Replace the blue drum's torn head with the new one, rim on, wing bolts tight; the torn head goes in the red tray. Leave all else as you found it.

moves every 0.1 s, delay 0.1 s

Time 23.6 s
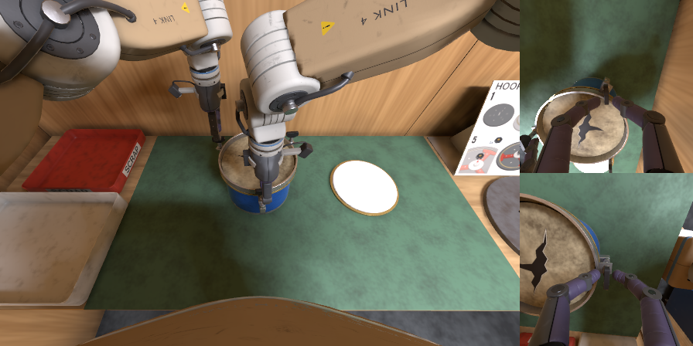C554 R501603313500600500511500401017t500483646i500517647e547505294 L470598355500600500490500599017t500517646i500483647e452520299 E500553

L499510498500498500500
L500508498
L499506497
L499503497
hold
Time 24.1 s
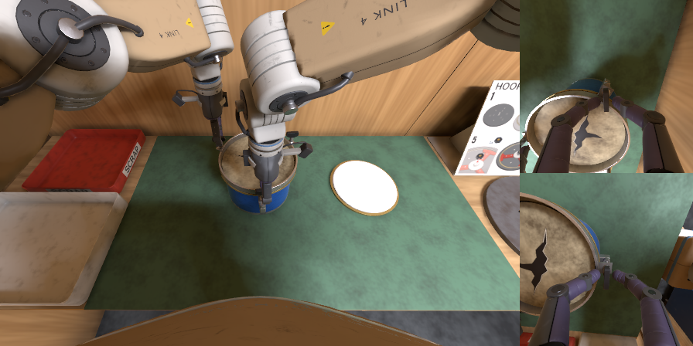C554 R501603313500600500511500401017t500483646i500517647e547505294 L470603355500600499488501599017t500517646i500483647e452524300 E500553

L500499498
hold
L500499497
hold
hold
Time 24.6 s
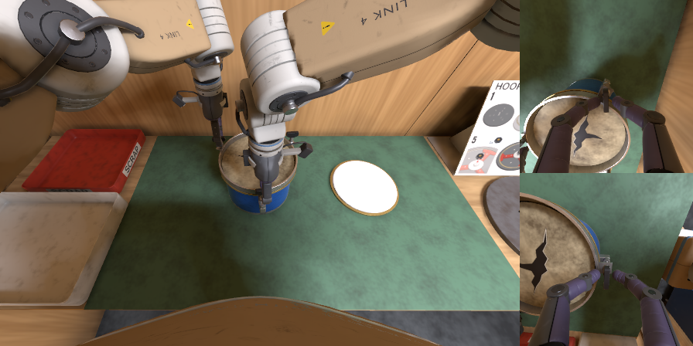C554 R501603313500600500511500401017t500483646i500517647e547505294 L470603355500600500488500599017t500517646i500483647e452524300 E500553

hold
L498498497
R499499498 L498498496
hold
L499499496
hold
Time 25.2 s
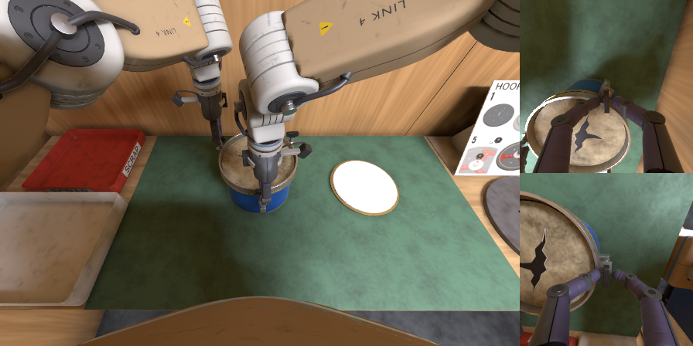C554 R501603313500600500511500401017t500483646i500517647e547505294 L470603355500600500488500599017t500517646i500483647e451523300 E500553

hold
R500499499500498500500t500505500i500495500 L499500497500498500500t500495500i500505500
R499499499500496500500 L498501497500496500500
R499499499500492500500t500505500i500495500 L498500497500492500500t500495500i500505500
R500498498500486500500t500505500i500494500 L499499497500485500500t500495500i500505500
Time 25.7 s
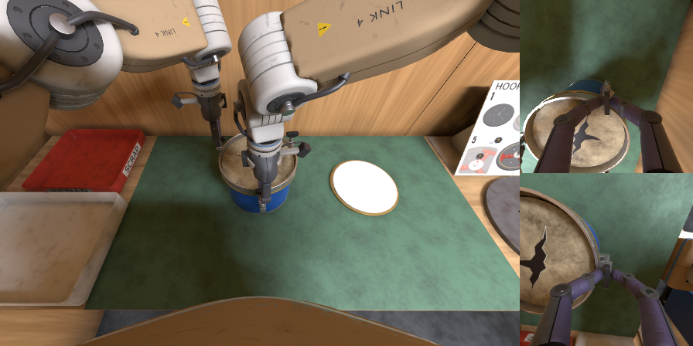C554 R500603313500600500515500401009t500487646i500513647e546505294 L469603355500600500483500599009t500513646i500487647e450523300 E500553

R501498498500472500500t500505500i500494500e500500500 L500499497501469500500t500500499i500505500
R501499498500459500500t500501500i500498499 L500499496501454500500i500503500e504508500
R500499498500454500500t500516492i500477487e500502500 L500499496500447500500t500483492i500523488e502503500
R500499497500452500500t500531480i500458468e501504502 L499499496500446500500t500467481i500541469e501502500
R500499497500452501500t500540469i500448451 L500499496500445500500t500457469i500552450e501502501
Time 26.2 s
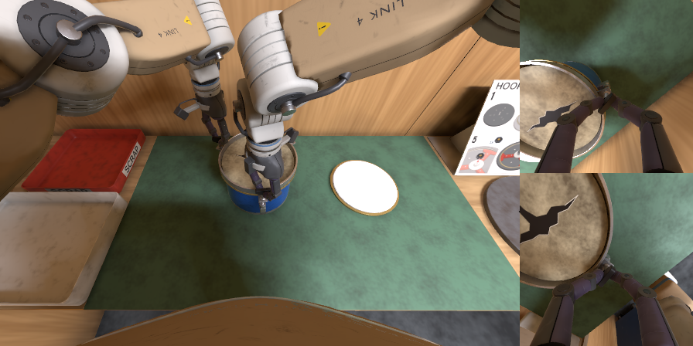C554 R501603312500600500572500430006t500489647i500511647e546504293 L469603355500600500422500562007t500513646i500489647e451525300 E500553

R499498496500452501500e500501501 L500498496500445499500t500459470e501502500
R499497496500451500500e499502501 L500497495500445499500t500462471i500550452e501502500
R499497497500452500500t500537472i500449453e499502501 L501498496500445500500t500463472e501502500
R500497498500452500500e500502501 L501498496500445500500e502502500
R500497498500451501500 L501498495501445500500e502503499
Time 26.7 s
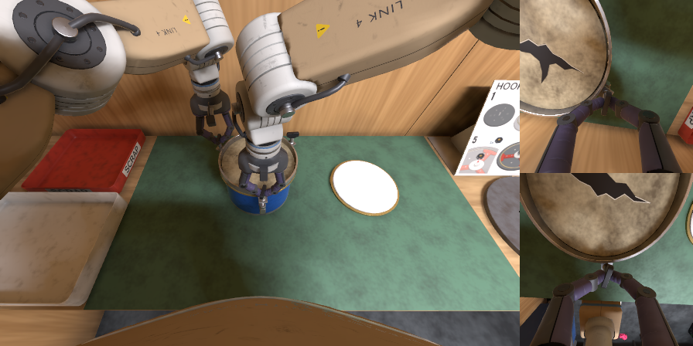C554 R500603311501600499599499512001t500492645i500509646e546504293 L469603354500600500406500466001t500509645i500491646e451525300 E500553

R500497498500452501500e501501501 L501498495500446500500e502503500
R500497497500453500500 L501498495500446500500e503503501
R500497498500452500500e500502501 L501498496500445500500e502501500
R500497497500451500500e502503502 L501498495500445499500e503504500
R500498497500452501500 L500498495500445500500e505507501
